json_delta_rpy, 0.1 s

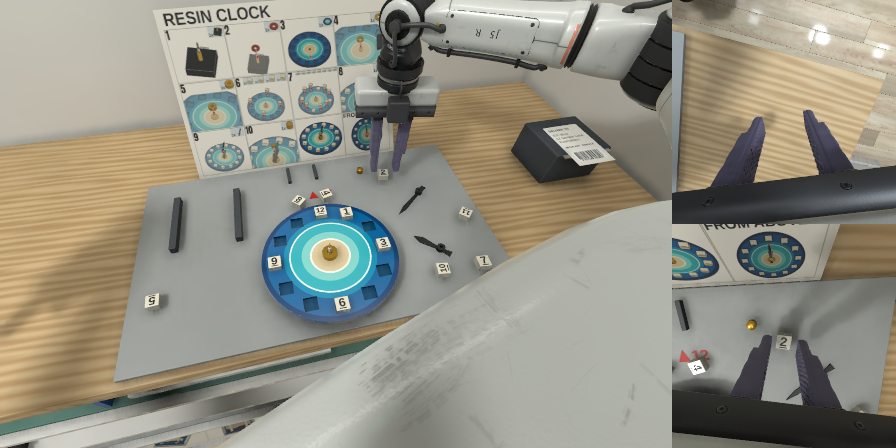R 496 -379 47, 0 0 -100, -51 -86 0, 32. L 505 316 127, 1 0 -100, -5 100 0, 50. Base. Head -32 52. Camera 134 -40 476, 52 -33 -79, -53 -85 0

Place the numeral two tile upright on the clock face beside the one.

{"right": {"position": {"x": 0.5, "y": 0.5, "z": -8.1}}}
